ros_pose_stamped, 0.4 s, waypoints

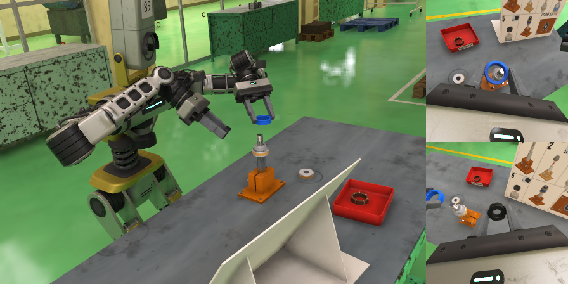R 453 -114 266, 74 19 -65, 36 -92 13, 37. L 473 78 238, 57 -47 -67, -63 -78 1, 49. Base. Camera 990 -914 663, -53 74 -40, 83 55 -9
right_pose: {position: {x: 0.4526, y: -0.1141, z: 0.2657}, orientation: {x: -0.887, y: -0.193, z: -0.420, w: 0.018}}
right_gripper: {position: 0.0370}
left_pose: {position: {x: 0.4730, y: 0.0782, z: 0.2383}, orientation: {x: 0.861, y: -0.305, z: 0.383, w: 0.139}}
left_gripper: {position: 0.0485}
base: {forward: 0.0000, left: 0.0000, turn_left: 0.000}

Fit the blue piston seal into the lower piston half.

right_pose: {position: {x: 0.4523, y: -0.1140, z: 0.2658}, orientation: {x: -0.887, y: -0.194, z: -0.420, w: 0.018}}
right_gripper: {position: 0.0273}
left_pose: {position: {x: 0.4735, y: 0.0513, z: 0.2188}, orientation: {x: 0.853, y: -0.325, z: 0.383, w: 0.145}}
left_gripper: {position: 0.0385}
base: {forward: -0.0001, left: 0.0000, turn_left: 0.000}
